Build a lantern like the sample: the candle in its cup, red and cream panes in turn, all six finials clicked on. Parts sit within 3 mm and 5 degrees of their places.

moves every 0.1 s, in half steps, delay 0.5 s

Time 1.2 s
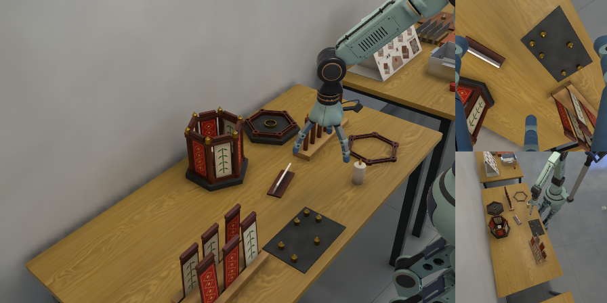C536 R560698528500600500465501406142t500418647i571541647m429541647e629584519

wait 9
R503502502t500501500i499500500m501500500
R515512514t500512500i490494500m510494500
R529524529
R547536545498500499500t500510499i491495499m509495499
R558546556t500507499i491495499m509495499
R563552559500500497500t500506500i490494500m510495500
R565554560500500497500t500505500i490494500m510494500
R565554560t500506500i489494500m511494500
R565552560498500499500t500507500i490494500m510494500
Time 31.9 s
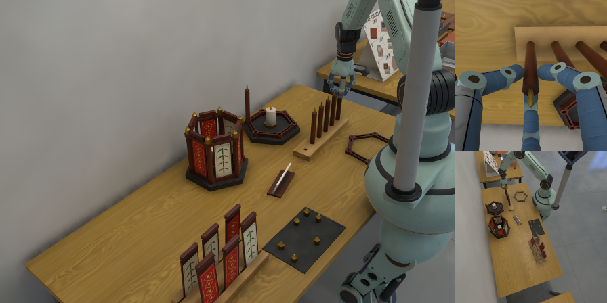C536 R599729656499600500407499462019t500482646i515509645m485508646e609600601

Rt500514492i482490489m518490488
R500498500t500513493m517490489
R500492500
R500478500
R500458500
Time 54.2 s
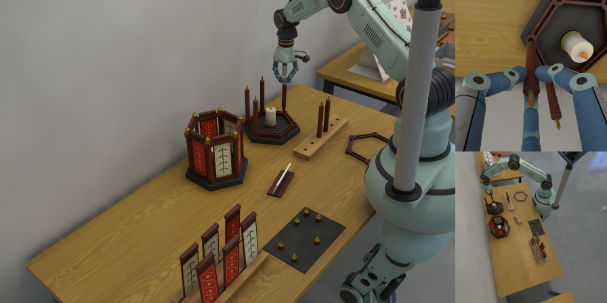C536 R546719667500600500407500463012t500486646i512507646m488507646e584614601

R500508500
R500506500
hold
hold
hold
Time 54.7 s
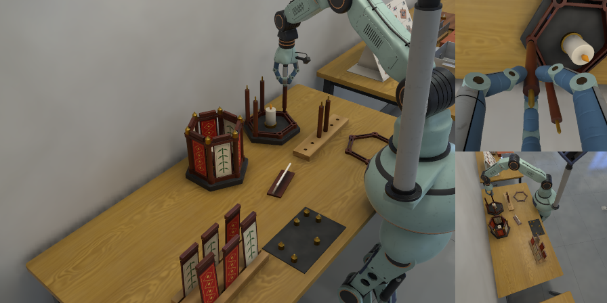C536 R547720667500600500407500463012t500486646i512507646m488507646e584614601

R501508498
R501516498
R501518498
R500514500
R500508500
hold
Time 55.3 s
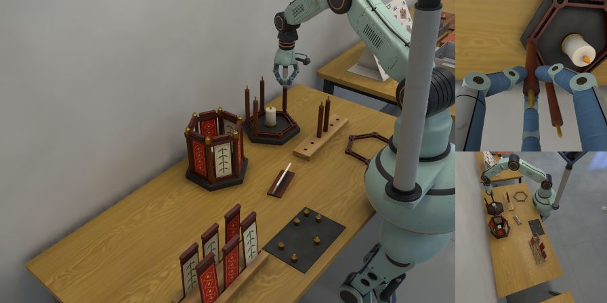C536 R547721667500600500407500463012t500486646i512507646m488507646e584615601

hold
Rt500507497i491495496m509495496
Rt500499500i499500500m501500500
R500502500t500498500i502501500m498501500
Rt500496500i503502500m497502500
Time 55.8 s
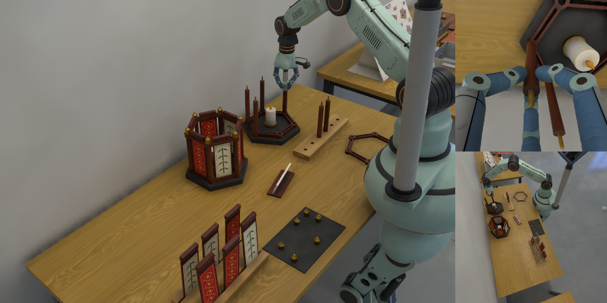C536 R547725667500600500407500463013t500486646i513508646m488507646e583617602

Rt500494500i506503500m494503500
Rt500494500i506503500m494503500
Ri504502500
hold
R500498500
R500494500
R500484500
R500472500
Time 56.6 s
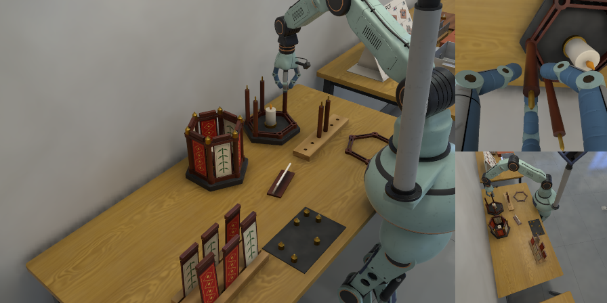C536 R547725667500600500407500463027t500478646i519511646m481511646e583617602

R500456500
R500442500
R512442497500508500500
R534456491500520500500
R552476487498528499500
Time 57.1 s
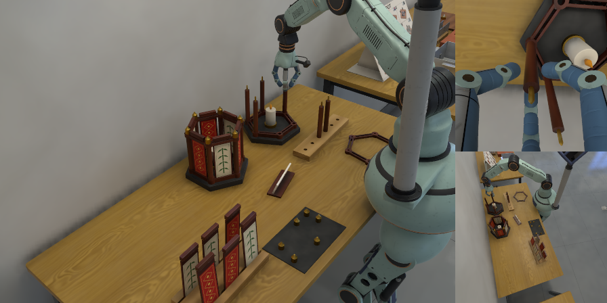C536 R547723667500600500407500463030t500477646i520511646m480511646e584616602

R561492485498534499500
R561506485500536500500
R561512485500534500500
R556516485498532499500
R547518487498526499500
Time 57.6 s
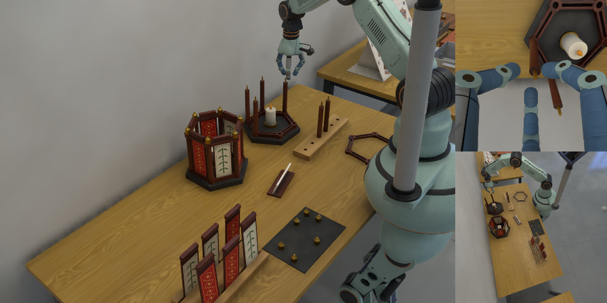C536 R552710665500600501404500472030t500477646i520511646m480511646e587607598

R530516493500518500500
R514508498
hold
hold
hold
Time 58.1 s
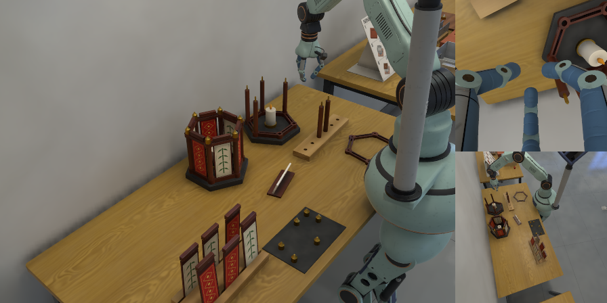C536 R567712661500600500400500503030t500477646i520511646m480511646e595600595

B500503500
B500510500
B500517500
B499523500
B499528500
B500532499
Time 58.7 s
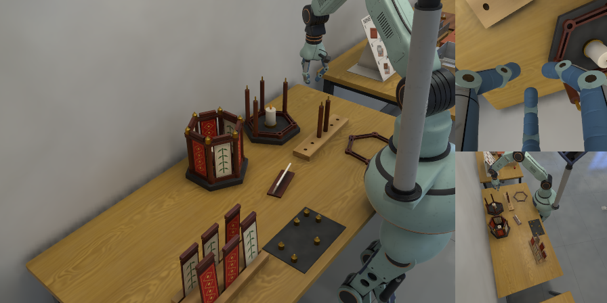C536 R570714661500600500400500508030t500477646i520511646m480511646e597599596

B500533499
B500534499
B500533500
B500531500
B499527500
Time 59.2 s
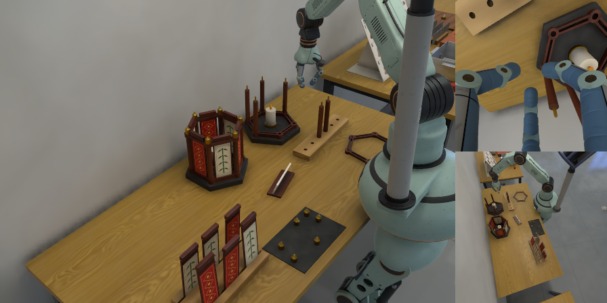C536 R563714652500600500400500508030t500477646i520511646m480511646e590599588

B499522499
B500516499
B500509500
hold
hold
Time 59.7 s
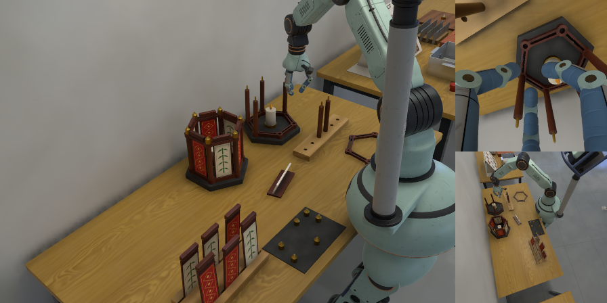C536 R551714639500600500400500508030t500477646i520511646m480511646e579599575

hold
hold
hold
R519498494500512500500
R541496488500524500500
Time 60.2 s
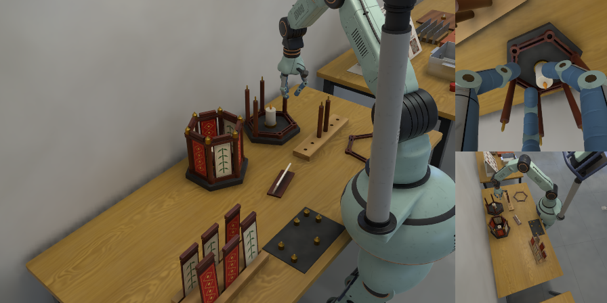C536 R548714634500600500400500508030t500477646i520511646m480511646e574599569

R554494485500530500500
R558496483500532500500
R558496483500534500500
R556498485500534500500
R558498483498534499500
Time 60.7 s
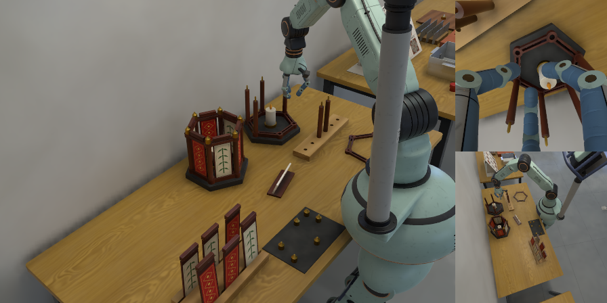C536 R551714634500600500401500514030t500477646i520511646m480511646e575599569

R558500483498534499500
R548504486500530500500
R538508489500522500500
R521506495498512499500
hold
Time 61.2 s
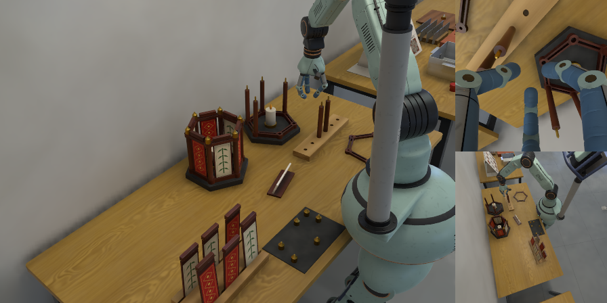C536 R566713629500600501410499544030t500477646i520511646m480511646e582593566

R500502500
hold
R500504500
R500518500
R499538502
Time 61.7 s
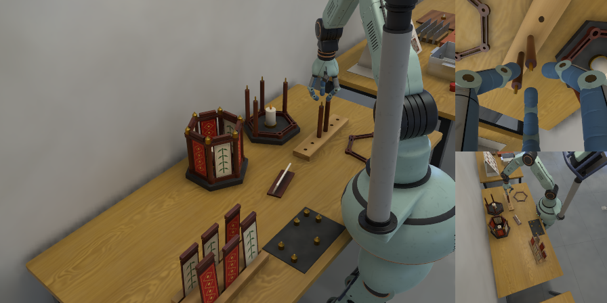C536 R576714626500600500421500561030t500477646i520511646m480511646e587590564

R500552503
R500556503
R500550503
R500538500
R500522500
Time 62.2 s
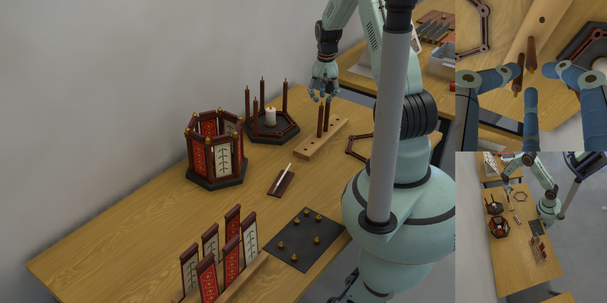C536 R576717626500600500421500561030t500477646i520511646m480511646e587591565

hold
R500500500
hold
Rt500505500i496498500m504498500
Rt500502500i499500500m501500500
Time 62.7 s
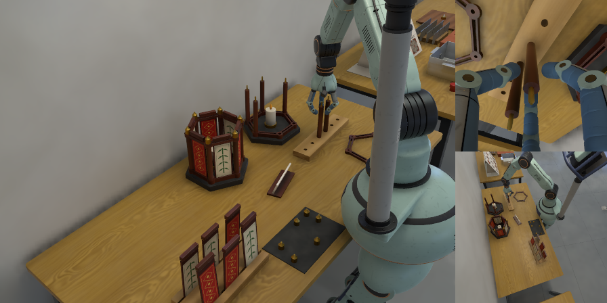C536 R576729627500600499421500561030t500477646i520511646m480511646e586599572

Rt500505498i493496497m507496497
Rt500504500i497498500m504498500
Rt500503501
Ri499499502m501499502
Rt500503501i497498501m503498501
Rt500504500i496498500m504498500
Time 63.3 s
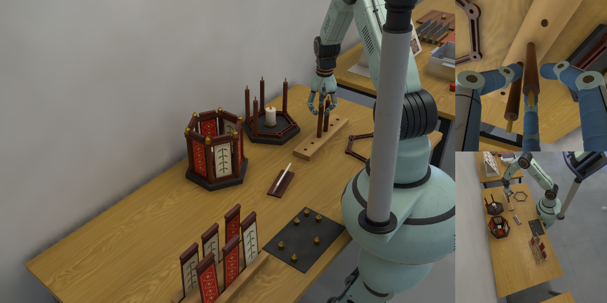C536 R576730627500600500421500561025t500480646i518510646m482510646e585599573

Rt500503498i495497497m505497497
Rt500508495i489493493m511493493
Rt500513492i482490488m518490488
Rt500514493
hold
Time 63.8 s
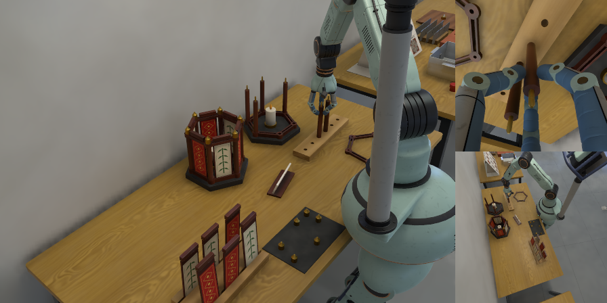C536 R576729627500600500421500561016t500485647i514508647m486508647e585599573

R500496500
R500488500
R500470500
R498452499
R491440498
R477434501
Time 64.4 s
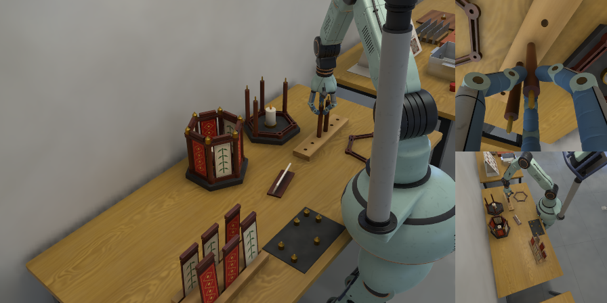C536 R576730627500600500421500561012t500486645i512507646m488507646e585599573

R448446503
R416464505
R398486504500500500500
R393500503
R399514505
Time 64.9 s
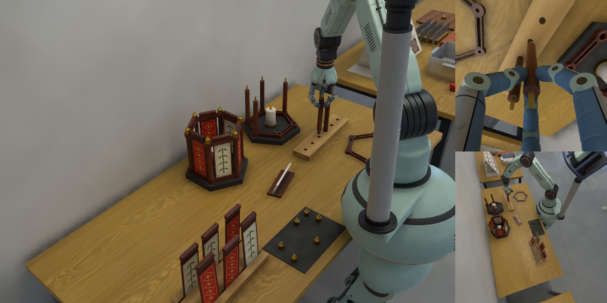C536 R575720627500600500421500561012t500486645i512507646m488507646e586594568

R408526504
R436532502
R463532503
R484520501
hold
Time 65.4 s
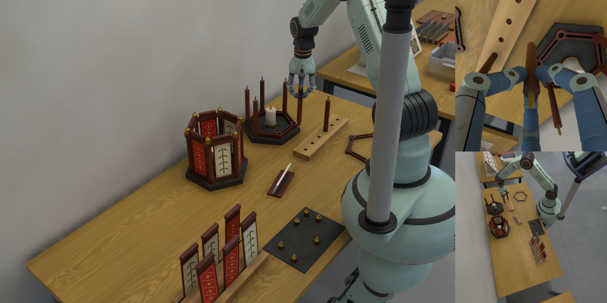C536 R554712627501600500421501561012t500486645i512507646m488507646e577594564

hold
hold
hold
hold
hold
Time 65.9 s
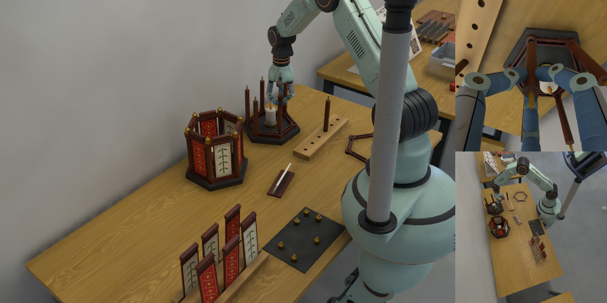C536 R538719628501600500421501561012t500486645i512507646m488507646e568601568

R502500501
hold
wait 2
R500502500
R501504498
R501506498
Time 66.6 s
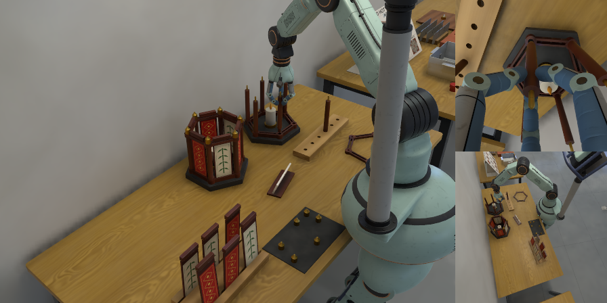C536 R538719628500600500421500561012t500486645i512507646m488507646e569601568

R500506500
R500506500
R500506500
R500508500
R500508500
Ri484490490
hold
